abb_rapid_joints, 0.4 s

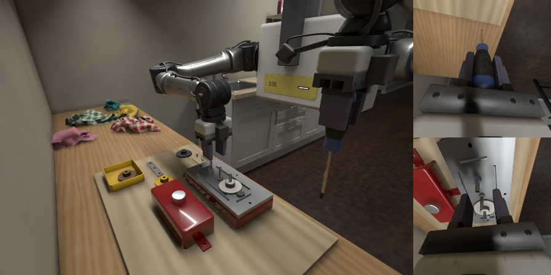R joints 81 20 -91 111 80 -89 3, 420 -4 138, 0 0 -100, -100 3 0, 37. L joints 94 65 -75 123 102 -105 149, 407 303 317, 0 0 -100, -100 3 0, 29. Torso joints 382. Base. Camera 761 436 427, -53 -75 -40, -80 59 -3
T_ROB_R: MoveAbsJ [80.6,19.6,-91.0,111.2,80.0,-89.3,3.2], vmax, fine, tool0;
T_ROB_R: g_MoveTo 36.6;
T_ROB_L: MoveAbsJ [94.3,64.8,-75.1,123.4,102.2,-104.5,148.7], vmax, fine, tool0;
T_ROB_L: g_MoveTo 28.8;
Set_torso [382.0];
Set_base [0.0,0.0,0.0];

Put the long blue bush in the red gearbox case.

T_ROB_R: MoveAbsJ [77.8,33.1,-93.7,119.6,75.8,-86.2,-1.1], vmax, fine, tool0;
T_ROB_L: MoveAbsJ [94.2,64.9,-75.1,123.5,102.1,-104.4,148.6], vmax, fine, tool0;
T_ROB_L: g_MoveTo 0.3;
Set_torso [383.8];
Set_base [0.0,-0.2,0.0];
